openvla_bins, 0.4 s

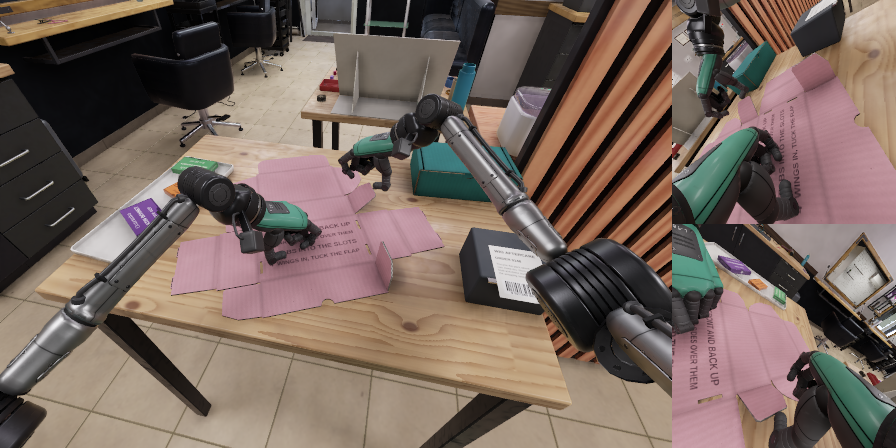R 59 -88 657, -9 68 73, -85 -44 31, 29, tips 14 16 107, 16 77 108, 7 44 74, -10 40 66, -22 39 60. L -82 59 568, -1 71 71, -83 38 -40, 16, tips 16 -25 103, 18 -68 105, 6 -44 73, -10 -41 65, -21 -40 58. Base. Head -6 34. Camera 433, 2 -72 -69

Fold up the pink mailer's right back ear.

98 127 117 128 129 128 74 129 128 128 128 128 128 128 128 128 128 128 128 128 128 128 128 128 128 128 128 128 54 128 128 128 128 128 128 128 128 128 128 128 128 128 128 128 128 128 128 128 128
